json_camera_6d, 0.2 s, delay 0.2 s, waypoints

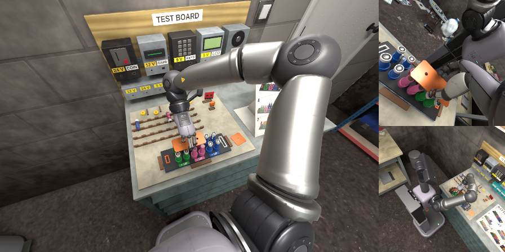R -1 49 491, 1 62 79, 31 75 -59, 39, tips 11 14 104, 20 64 105, 6 66 105, -8 36 47. Base. Head -25 52. Camera 1385, 0 -61 -79
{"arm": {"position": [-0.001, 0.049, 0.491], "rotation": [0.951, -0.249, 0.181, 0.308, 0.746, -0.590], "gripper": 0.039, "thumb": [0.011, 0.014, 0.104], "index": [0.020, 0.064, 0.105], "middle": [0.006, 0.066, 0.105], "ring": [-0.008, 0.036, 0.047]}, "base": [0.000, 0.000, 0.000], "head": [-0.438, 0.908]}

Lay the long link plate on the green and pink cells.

{"arm": {"position": [-0.003, 0.052, 0.490], "rotation": [0.955, -0.234, 0.182, 0.296, 0.753, -0.588], "gripper": 0.025, "thumb": [0.013, 0.030, 0.101], "index": [0.019, 0.057, 0.104], "middle": [0.005, 0.058, 0.103], "ring": [-0.008, 0.035, 0.048]}, "base": [0.000, 0.000, 0.000], "head": [-0.438, 0.908]}
